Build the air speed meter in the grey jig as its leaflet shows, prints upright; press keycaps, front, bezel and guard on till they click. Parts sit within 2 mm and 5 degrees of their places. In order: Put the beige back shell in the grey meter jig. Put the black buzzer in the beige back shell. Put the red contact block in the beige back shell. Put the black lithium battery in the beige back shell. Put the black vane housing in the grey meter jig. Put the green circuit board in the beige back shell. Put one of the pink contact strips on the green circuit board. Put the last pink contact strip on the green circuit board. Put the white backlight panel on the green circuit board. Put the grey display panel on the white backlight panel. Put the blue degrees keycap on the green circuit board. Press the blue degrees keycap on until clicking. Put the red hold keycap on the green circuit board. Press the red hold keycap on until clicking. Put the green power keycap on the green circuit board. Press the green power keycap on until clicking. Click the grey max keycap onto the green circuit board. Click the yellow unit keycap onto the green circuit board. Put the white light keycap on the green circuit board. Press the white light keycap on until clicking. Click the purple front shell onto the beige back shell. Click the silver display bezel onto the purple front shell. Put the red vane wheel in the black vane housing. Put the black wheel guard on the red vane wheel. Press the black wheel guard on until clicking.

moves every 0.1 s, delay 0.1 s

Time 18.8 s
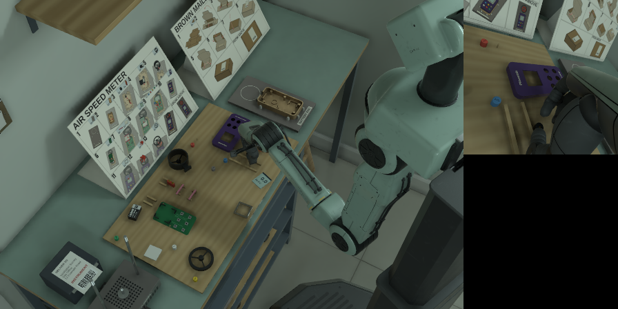C554 R512874521500600500474500597011t522535629i524578631m508553590r486549580e578831428

hold
hold
hold
Rt500504500i500496500
Rt500505500i500495500
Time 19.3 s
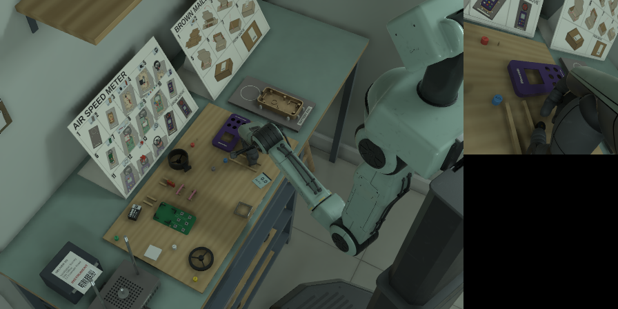C554 R512875521500600500474500597011t522535629i524578631m508553590r486549580e578831428

Ri501495500
Ri501495500
Ri501495500
Rt500501500i500495500
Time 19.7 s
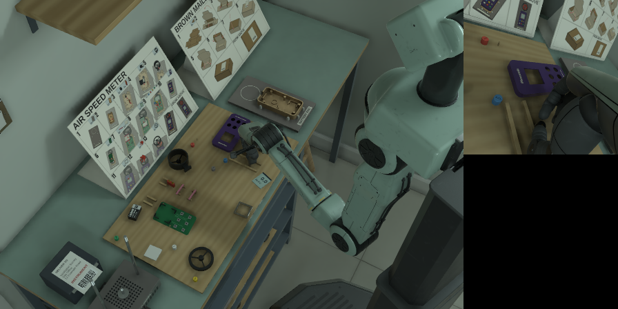C554 R512875521500600500474500597003t523540629i525571631m508553590r486549580e578831427

Rt500503500i500495500
Rt500500499i500499499
Rt500502498i500498498m500499499r500500499
Rt500504497i501496497m500499496r500500496
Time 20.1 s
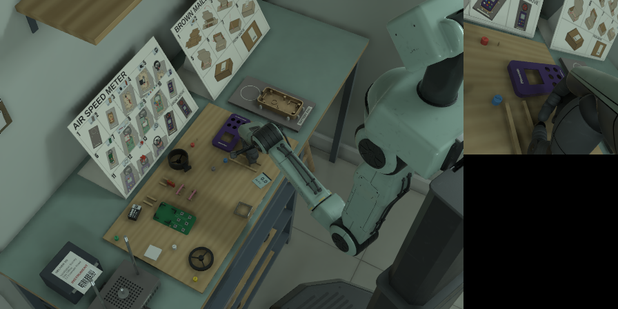C554 R512875521500600500474500597002t522540629i524568631m508553590r486549580e578831428

R500495500
R500486500m500500496r500500496
R501480504500498500500t500504499i500497499m500500496r500500497
R504477511500495500500m500500496r500500497
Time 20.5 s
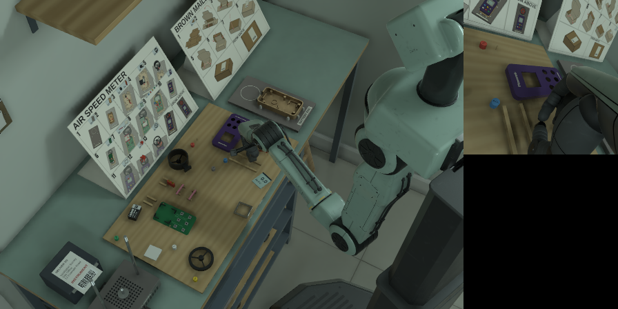C554 R512871522500600500474500596001t522540628i525568631m508552585r486549575e578831428

R509481524500490500500m500500496r500501497
R515490538500484500500i501496498r500501497
R519497548499481500500t501504498i501495497m500501497
R521499551500480500500r500501497
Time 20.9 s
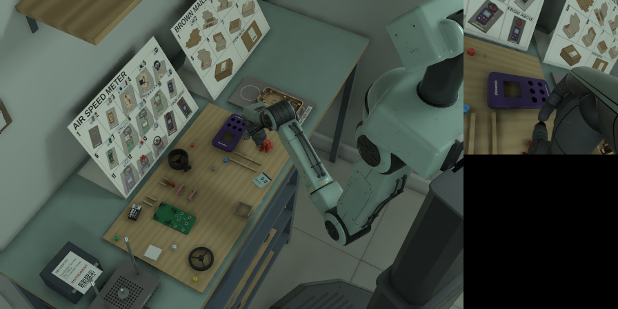C554 R517864534500600500456500590001t522540629i524569631m508552580r486550571e575830434

R521499552501480500500m500501497
R522499552501479500500r500501498
R521499550500479500500m500501498r500501498
R519499547500481500500
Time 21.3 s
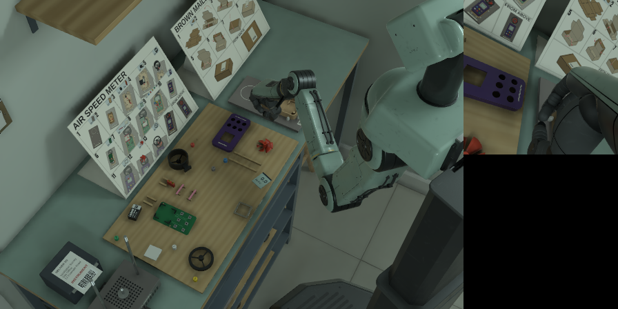C554 R527864558500600500429500571002t522540629i524568631m508554577r486551569e572826455

R517500542501483500500
R514504534501487500500
R510508523501491500500
R505513511501495500500
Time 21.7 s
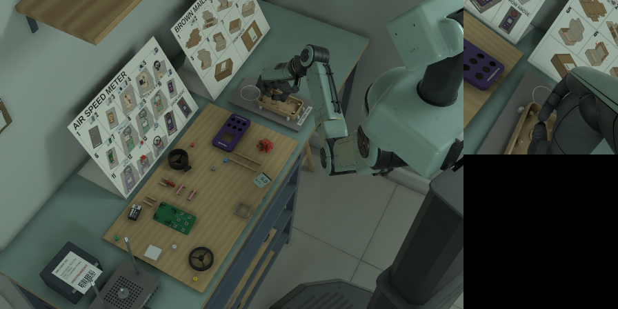C554 R534866575500600499415501552002t522540629i524568631m508554576r486551567e573816477

R501514502
R500508499
Rt500504498i501496498
Rt500502499i501497499m500499502r500500502
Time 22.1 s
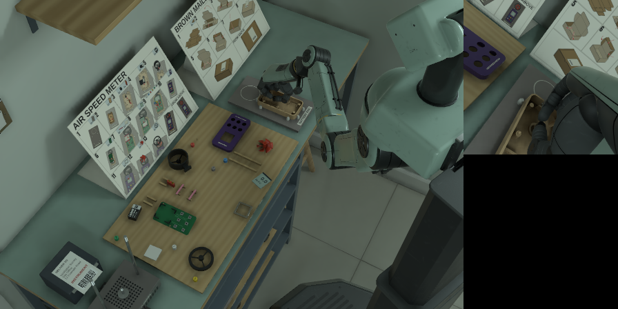C554 R534870576500600500413500550002t522540629i524568631m508554576r486551567e574814480

Rm500499503r500499503
R499501500m500499504r500499504
R499503500498500502500m500499503r500499503
R500504500497500503500
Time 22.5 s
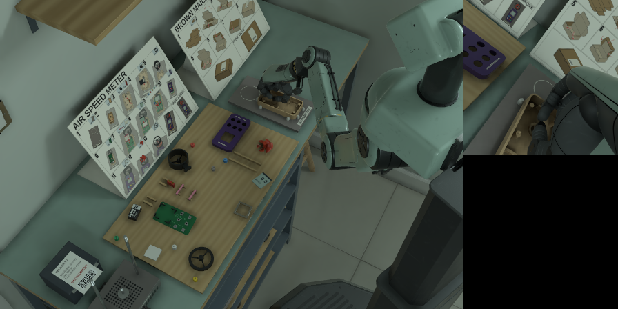C554 R534870576500600500413500550002t522540629i525568631m508553580r486550571e574814480

R501504500498500502500
hold
R500501500
R500501500
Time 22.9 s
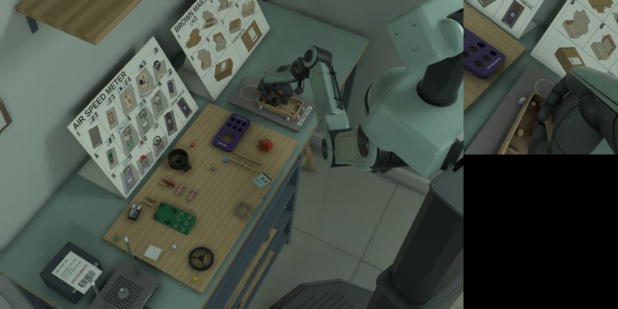C554 R534872576497600497413499550001t522540629i525568631m508552581r486550572e574813482

R499501500
hold
R500501499
R501501499
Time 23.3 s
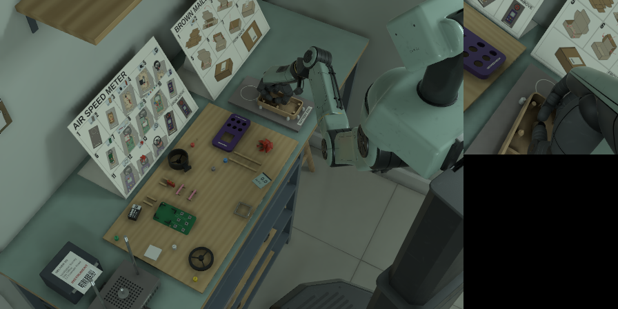C554 R534872576497600497413499550001t522540629i525568631m508552581r486550572e574813482

hold
hold
hold
R499501501498500502500
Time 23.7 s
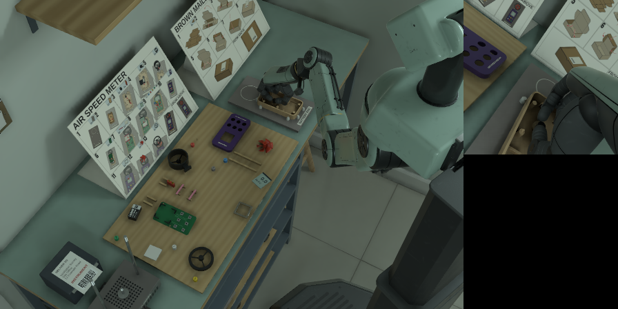C554 R534872576497600497413499550001t522540629i525568631m508552581r486550572e574813481

R499501501496500504500
R500500501497500503500
R500500500
hold
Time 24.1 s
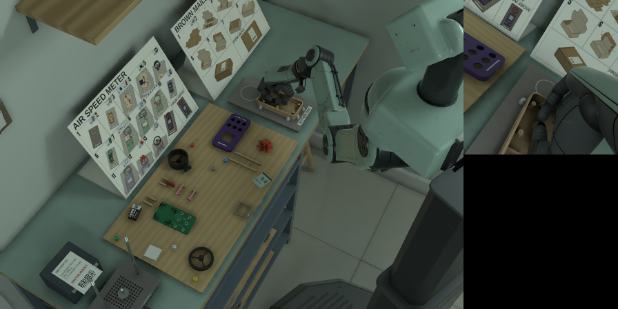C554 R534873576493600493413498550001t522540629i525568631m508552581r486550572e575812484

hold
Ri500498499m500500501r500500501
Rt500501500i500499500
Rt500499500i500501500m500500499r500500499
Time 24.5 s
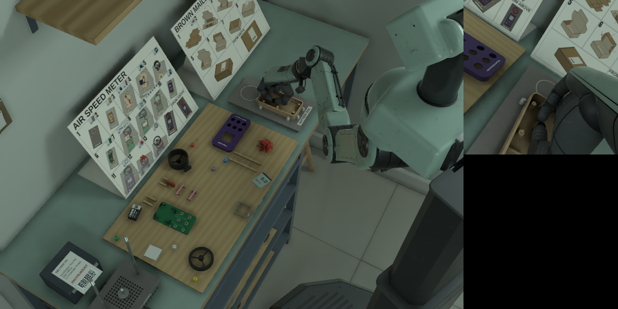C554 R534873576493600493413498550001t522540629i525568631m508552581r486550572e575812484

Rm500500499r500500499
Rt500498500i500502500
Rt500497500i499505500m500500502r500499502
Rt500496500i499507500m500500504r500499503
Rt500498500i499507500m500500503
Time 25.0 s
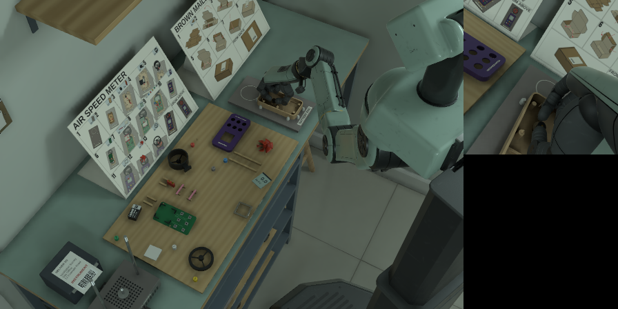C554 R534873576493600493413498550004t522538629i525570631m508552581r486550572e575812484

Rm500500502r500500502
Rt500501500i500501500m500500503r500500503
R500499500i500499500m500500503
R500496500
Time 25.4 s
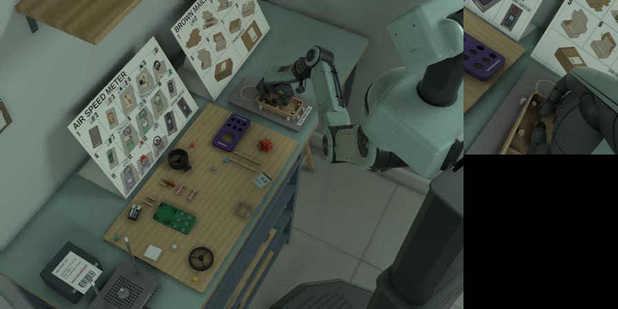C554 R534873576493600493413498550009t522536629i524577631m508552586r486549576e575812484

R500492500m500500502r500500501
R501488503r500499502
R503487505m500500502
R502492503
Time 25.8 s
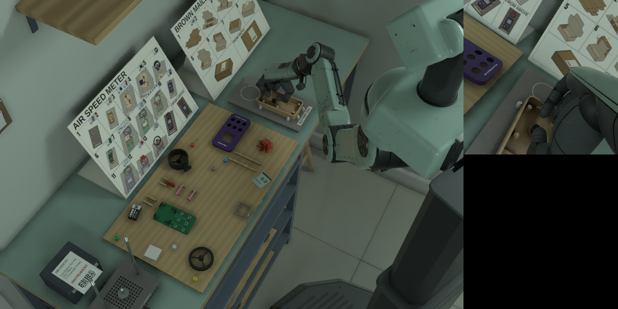C554 R534869577493600494413498550008t522537629i524576631m508552588r486548579e575812484

Rr500500501
R500500500
hold
R499499499t500498500i499502500
R494496494t500495500i499505500
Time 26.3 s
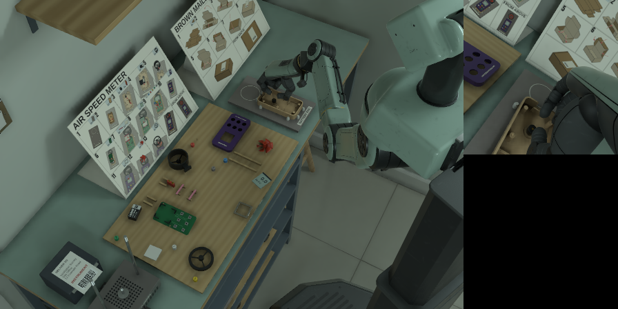C554 R535867577494600493413498550008t522537629i524576631m508552589r486548580e575811485

R487494487t500493500i499507499
R478496478500501499500t500494500
R471499470
R464500464501501499500i500501500
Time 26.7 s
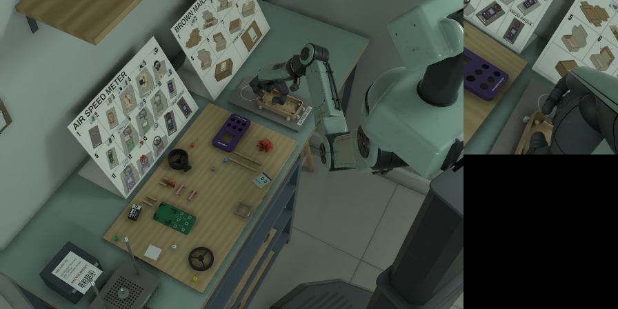C554 R527865570494600494414498551019t522530629i523583630m508552589r486548580e573815479

R461500461501502499500
R460500460
R460501459501501500500
R460501459501502499500
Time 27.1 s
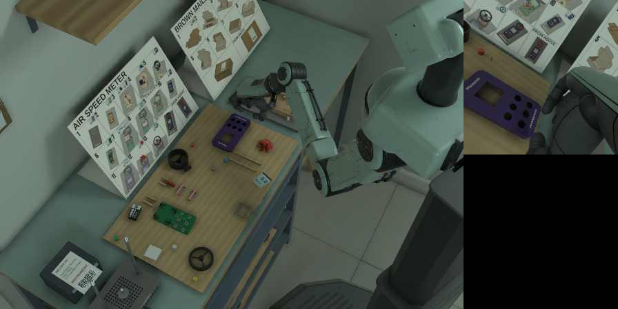C554 R512865555495600495415499552020t522529629i523583630m508552589r486548580e568822465

R460500460
R460500460500501500500
R460500460501501500500
R460500459501502499500
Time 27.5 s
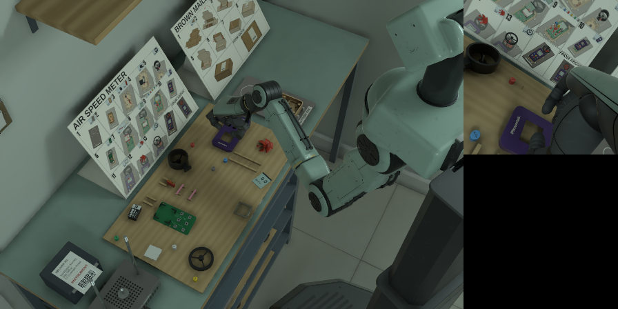C554 R492866535497600497416499555020t522529629i523583630m508552589r486548580e565826453

R461500459
R460500460501501500500
R460500460501501500500
R461500460500502500500
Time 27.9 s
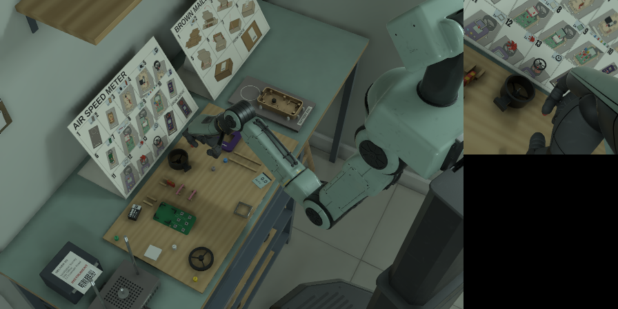C554 R474866517499600499418500557020t522529629i523583630m508552589r486548580e562827445

R461500461500502500500
R465500465501501499500
R471500470
R479500479
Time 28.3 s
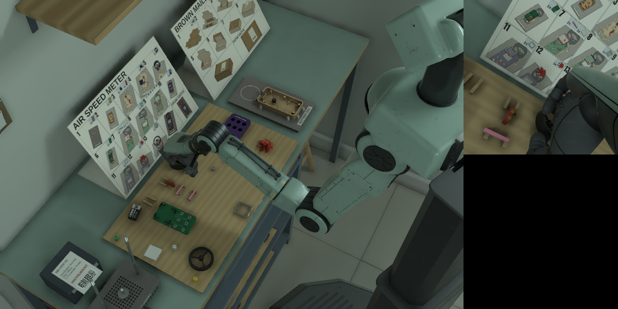C554 R458866500500600500419500559020t522529629i523583630m508552589r486548580e556827441

R487499487
R494499493
R498500498500501500500
hold
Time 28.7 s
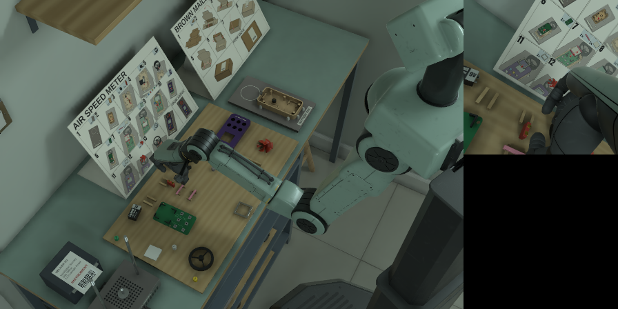C554 R453865495500600500419500559020t522529629i523583630m508552589r486548580e553826440

hold
R498503497500501500500
R497506494500503500500
R497509495
